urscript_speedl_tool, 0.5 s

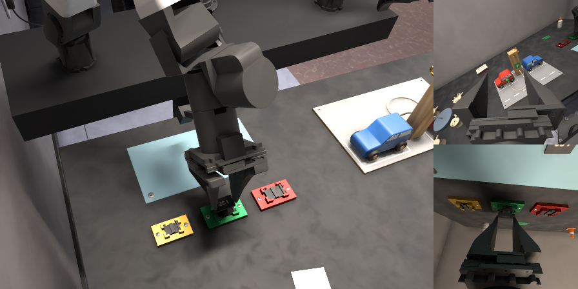R 41 483 294, 26 77 -58, 92 -1 39, 31. L 415 324 650, 9 25 -96, -97 26 -3, 75. Camera 522, 5 77 64, 100 -6 0

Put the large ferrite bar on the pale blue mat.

speedl(in_tool([0.055, -0.021, -0.099, -0.05, 0.00, -0.06]), a=5) # right
rq_move(155) # right
speedl(in_tool([0.000, 0.000, 0.000, 0.00, 0.00, 0.00]), a=5) # left
rq_move(0) # left
